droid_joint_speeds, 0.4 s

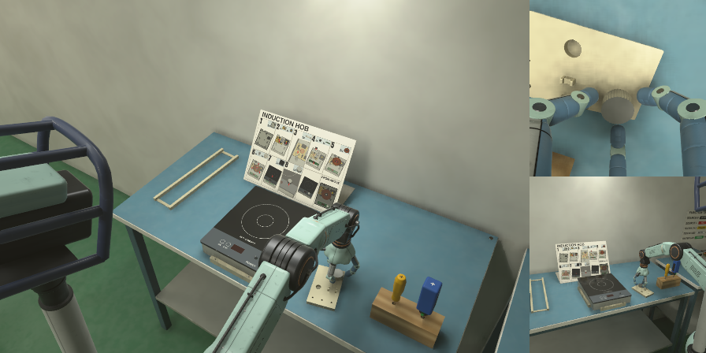R joints -2 61 55 0 60 2, 664 24 34, 0 0 -100, 100 -1 0, 48, tips 0 -32 147, 27 16 147, -28 16 146. Torso joints 317. Base. Camera -177 -329 1201, 62 46 -64, 56 -82 -4

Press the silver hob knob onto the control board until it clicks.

[0.00, 0.00, 0.00, 0.00, 0.00, 0.00, 0.76, 0.000, 0.014, 0.000, -0.010, -0.005, 0.000, 0.011, -0.005, 0.000, 0.000, 0.000, 0.000, 0.000]
